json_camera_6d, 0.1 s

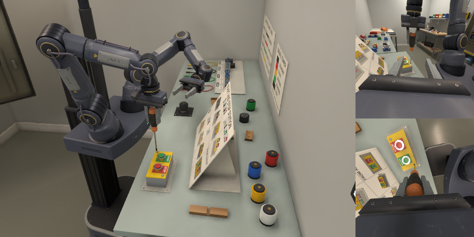R -94 4 1055, 4 85 52, -90 -20 39, 32. L 15 -110 1212, -55 52 -65, -83 -26 49, 56. Base. Camera 769, -4 -85 -52
{"right": {"position": [-0.094, 0.004, 1.055], "rotation": [-0.438, 0.484, -0.758, -0.898, -0.200, 0.391], "gripper": 0.032}, "left": {"position": [0.015, -0.110, 1.212], "rotation": [-0.089, -0.813, -0.575, -0.831, -0.258, 0.493], "gripper": 0.056}, "base": [0.000, 0.000, 0.000]}

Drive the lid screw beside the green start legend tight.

{"right": {"position": [-0.094, 0.004, 1.054], "rotation": [0.035, 0.519, -0.854, -0.999, 0.050, -0.011], "gripper": 0.000}, "left": {"position": [0.015, -0.110, 1.212], "rotation": [-0.089, -0.814, -0.574, -0.831, -0.257, 0.493], "gripper": 0.056}, "base": [0.000, 0.000, 0.000]}
